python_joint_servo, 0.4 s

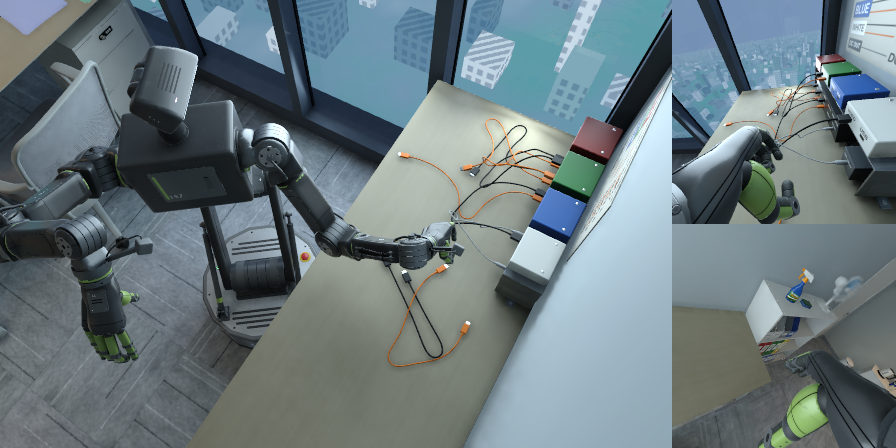R joints 123 19 -77 79 -96 101 -121, 502 -50 525, 0 0 -100, 100 0 0, 96, tips 15 -12 123, 21 106 124, 4 106 125, -13 107 122, -28 104 102. L joints 29 21 44 96 -56 -110 94, 273 663 168, 13 44 -89, 95 -31 -1, 18, tips 17 -24 107, 17 -70 108, 6 -43 74, -10 -40 66, -21 -39 60. Torso joints 473. Base. Camera 837 399 1526, -45 -3 -89, 10 99 -8
right.servo_j([2.142, 0.334, -1.343, 1.386, -1.679, 1.757, -2.108])
right.gripper.move(0.096)
right.move_thumb(0.015, -0.012, 0.123)
right.move_index(0.021, 0.106, 0.124)
right.move_middle(0.004, 0.106, 0.125)
right.move_ring(-0.013, 0.107, 0.122)
right.move_little(-0.028, 0.104, 0.102)
left.servo_j([0.498, 0.367, 0.761, 1.670, -0.969, -1.926, 1.636])
left.gripper.move(0.018)
left.move_thumb(0.017, -0.024, 0.107)
left.move_index(0.017, -0.070, 0.108)
left.move_middle(0.006, -0.043, 0.074)
left.move_ring(-0.010, -0.040, 0.066)
left.move_little(-0.021, -0.039, 0.060)
torso.move(0.473)
base.move(0.000, 0.000, 0.000)

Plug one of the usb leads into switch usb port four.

right.servo_j([2.142, 0.332, -1.343, 1.388, -1.679, 1.757, -2.105])
left.servo_j([0.700, 0.215, 0.968, 1.365, -1.340, -1.852, 2.086])
left.move_middle(0.006, -0.044, 0.073)
left.move_little(-0.021, -0.039, 0.059)
